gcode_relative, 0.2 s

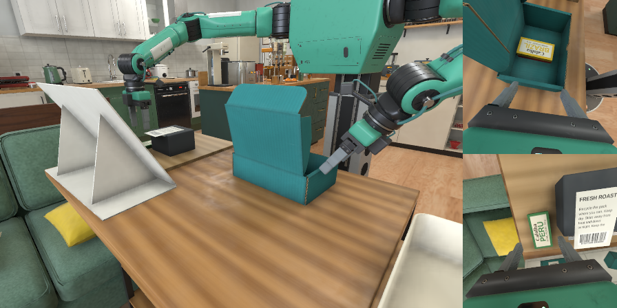R 673 -398 101, 2 0 -100, -19 98 -1, 74. L 441 240 85, 7 -57 -82, -99 -12 0, 90. Base. Camera 957 504 303, -58 -74 -35, -78 62 -2

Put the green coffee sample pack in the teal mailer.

T1 G91 G1 X1.1 Y0.8 Z-36.3 A0.0 B0.1 C-0.4 S74.4
